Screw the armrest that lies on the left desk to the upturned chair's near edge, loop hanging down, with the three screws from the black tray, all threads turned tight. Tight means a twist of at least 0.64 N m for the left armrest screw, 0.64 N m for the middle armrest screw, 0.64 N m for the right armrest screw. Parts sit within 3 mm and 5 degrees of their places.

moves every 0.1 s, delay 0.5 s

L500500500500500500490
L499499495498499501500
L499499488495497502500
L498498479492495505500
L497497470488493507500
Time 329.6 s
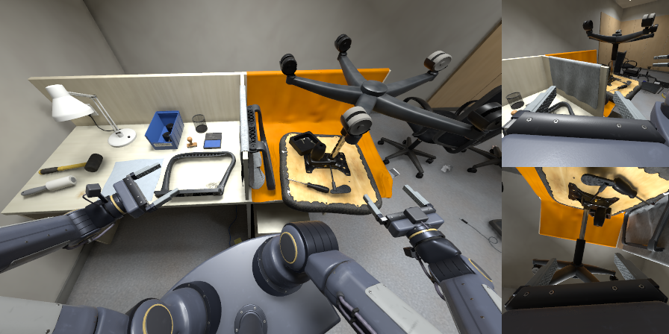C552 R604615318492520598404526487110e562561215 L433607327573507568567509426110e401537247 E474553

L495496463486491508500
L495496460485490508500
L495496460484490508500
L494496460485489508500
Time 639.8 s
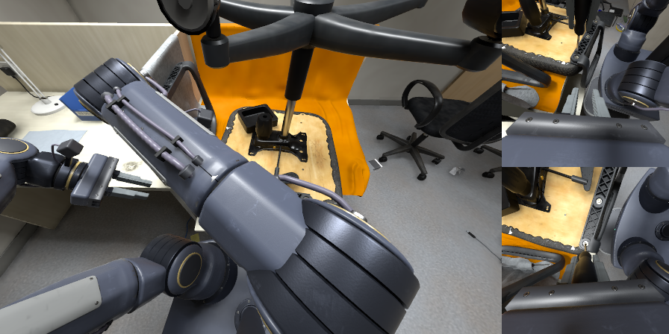C554 R466585316524596514539504408027e512535258 L430596306576565508511500401026e414542230 E509554

R499500499486444492500
R500500499486444492500
R500500498486444492500
R500499498486444492500e505500508
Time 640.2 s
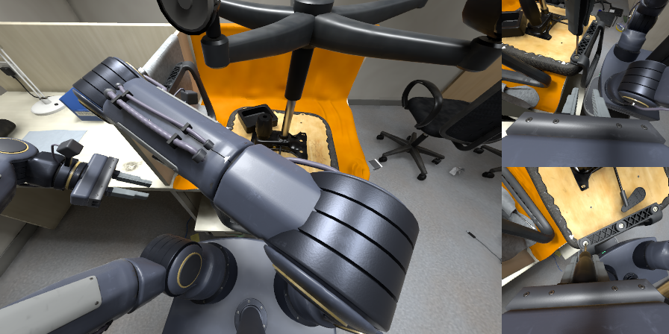C554 R465585316523596514593482469027e516534264 L430596306576565508511500401026e414542230 E509554

R501499498486444492500
R501500498486443492500
R502500498486444492500
R501500498486444491500
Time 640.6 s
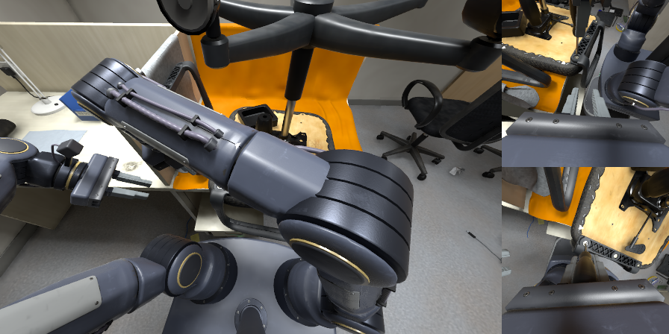C554 R465586316523596514580473554027e519533269 L430596306576565508511500401026e414542230 E509554

R503499498487444492500
R503499498487444492500
R503499498487445492500
R502500498487444491500
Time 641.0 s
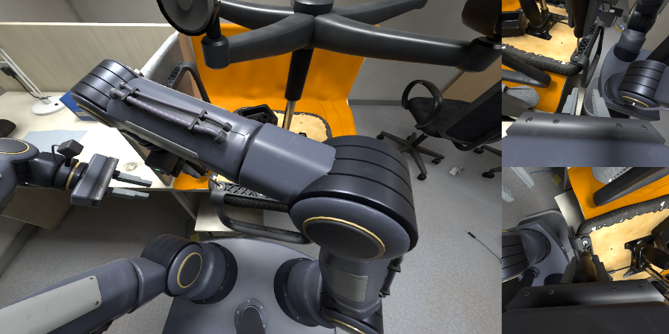C554 R465586316523596514507484598027e522534274 L430596306576565508511500401026e414542230 E509554

R502500500486443491500
R503499501486444492500
R504499501487447493500
R502499499493467495500
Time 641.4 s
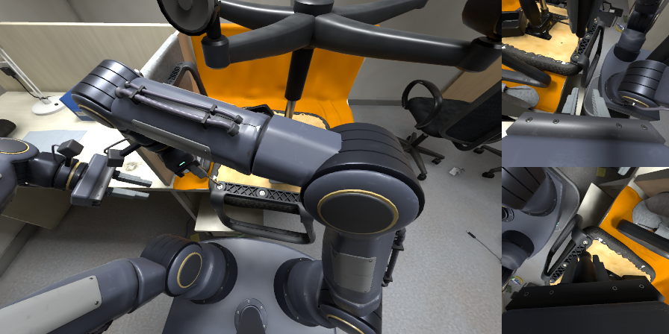C554 R465586315523596514429506570027e525534279 L430596306576565508511500401026e414542230 E509554

R501499500498489498500
hold
hold
R502502500
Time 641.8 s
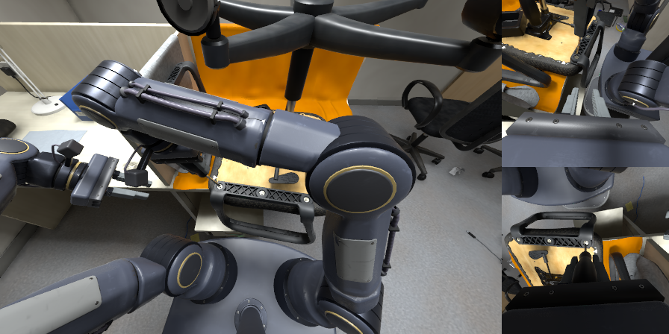C554 R466586315523596513403524491027e527536284 L430596306576565508511500401026e414542230 E509554

R502504500501503500500
R501504500504514501500
R502503500507526503500
R502503501508532504500
